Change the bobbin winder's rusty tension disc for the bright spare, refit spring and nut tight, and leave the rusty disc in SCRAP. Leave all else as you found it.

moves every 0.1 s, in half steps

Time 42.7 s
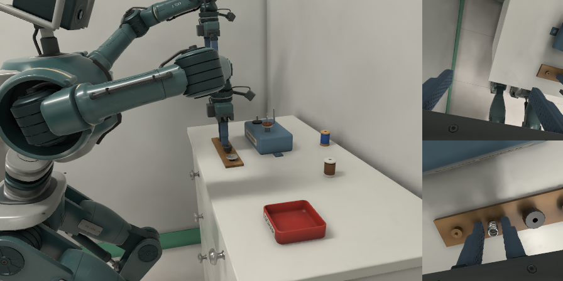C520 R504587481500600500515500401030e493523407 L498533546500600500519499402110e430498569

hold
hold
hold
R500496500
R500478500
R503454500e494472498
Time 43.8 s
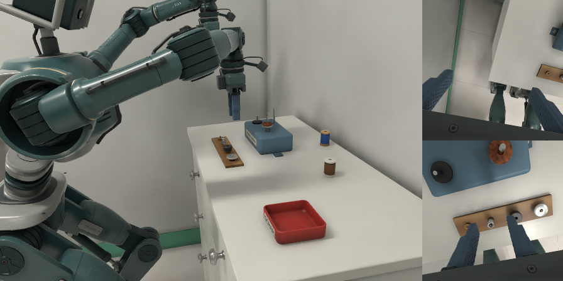C520 R512567479500600500515500401041e491514407 L498533546500600500519499402110e430498569

R595474482
R589492483500500500500
R577506486
R545524491
R515542497
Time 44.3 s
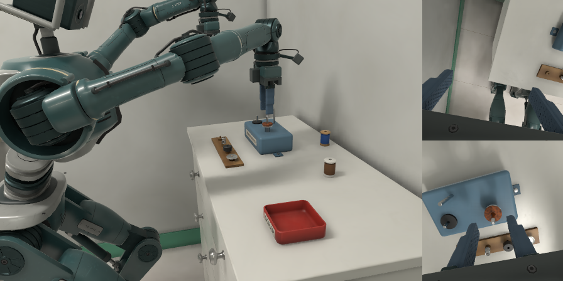C520 R536564475500600500515500401041e491518415 L498533546500600500519500402110e430498569

R501546498
R498542499
R500526500
hold
hold
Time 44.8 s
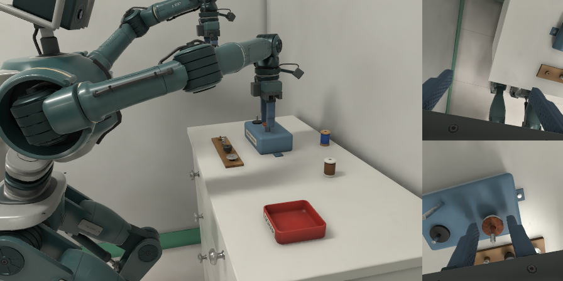C520 R536572475500600500515500401041e492522414 L498533546500600500519499402110e430498569

hold
R500500500500500500460
hold
hold
hold
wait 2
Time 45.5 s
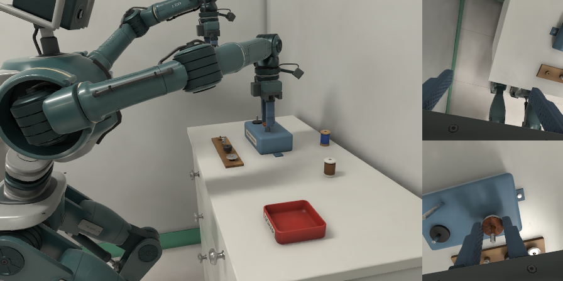C520 R536572475500600500515500401029e492522414 L498533546500600500519499402110e430498569

R500488500
R500466500
R499450502
R499448502
R499458482
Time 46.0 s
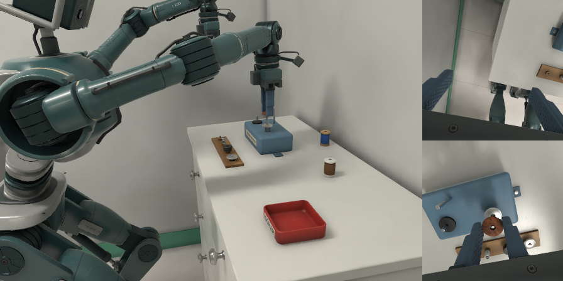C520 R536563475500600500515500401029e491517415 L498533546500600500519499402110e430498569

R497476448
R495490418
R494498402e500488399
R492500398
R492502395
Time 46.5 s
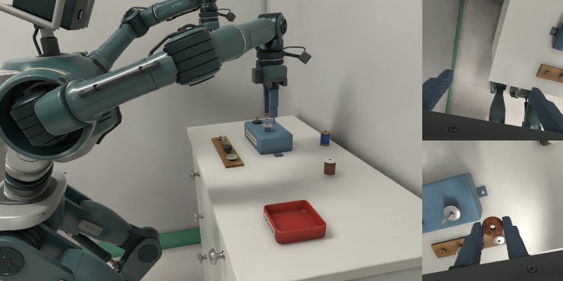C520 R535560453501600500515500401029e491514392 L498533546500600499519499402110e430498569

R494502397
R495504398
R494506397
R492506395
R494508397e464508425
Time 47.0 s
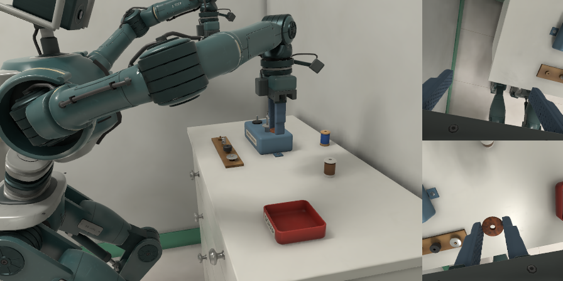C520 R534561427501600500515500401029e485517367 L498533546500600499519499402110e430498569

R494510397e462508431
R492512398e462514435
R492516398e459518438
R492520398499500502500
R492526398
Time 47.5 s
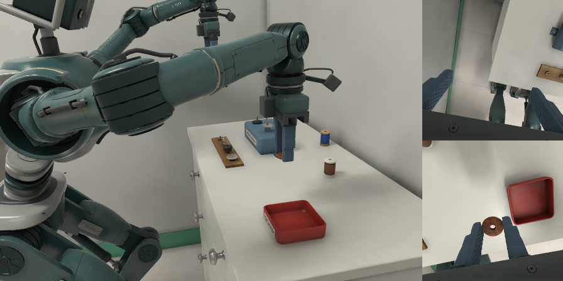C520 R532565396500600500515500401029e473521349 L498533546500600499519499402110e430498569

R494534412
R496544434
R497538458
R498518483
R500502497500500500500
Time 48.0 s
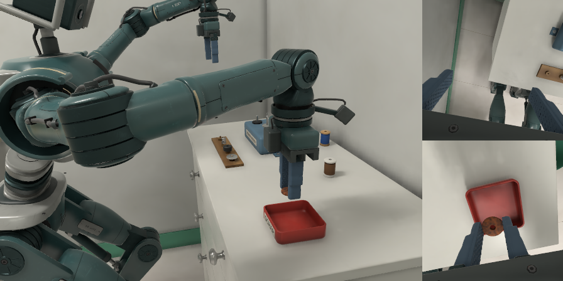C520 R531574380500600500515500401029e467526341 L498533546500600499519499402110e430498569

hold
hold
R506516495
R513532490
R511542489
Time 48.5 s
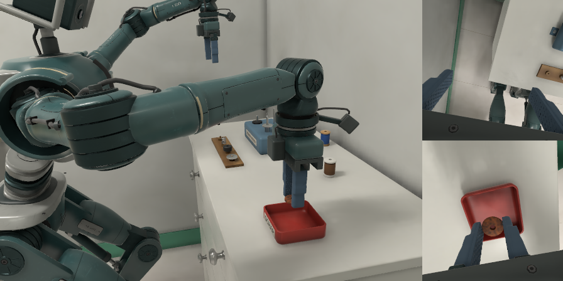C520 R533578379500600500515500401029e467527341 L498533546500600500519500402110e430498569

R508542493
R504542495
R501540498
R500536500
R500530500e500502500
